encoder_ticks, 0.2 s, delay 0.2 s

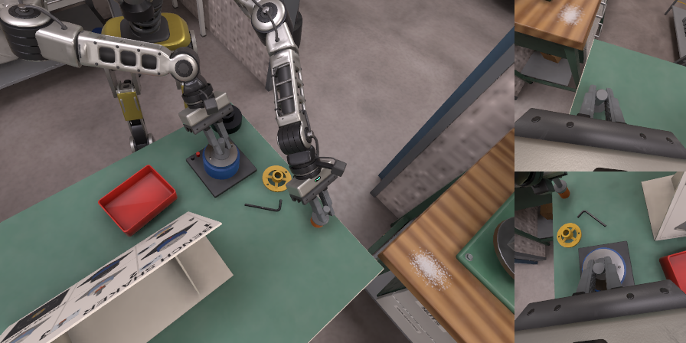R joints 96 -5 -100 73 -111 60 -121, 535 148 104, 50 26 -82, 46 -89 0, 17. L joints 90 21 -121 34 77 -40 57, 746 356 60, 64 31 -70, 44 -90 0, 17. Torso joints 416. Camera 947 69 741, -45 20 -87, 26 96 9
3139,1996,905,2878,790,2735,670,17,3072,2289,672,2430,2929,1592,2701,17,416

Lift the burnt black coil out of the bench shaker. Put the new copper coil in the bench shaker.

3159,2001,920,2884,809,2751,660,0,3109,2306,681,2467,2924,1562,2700,0,416
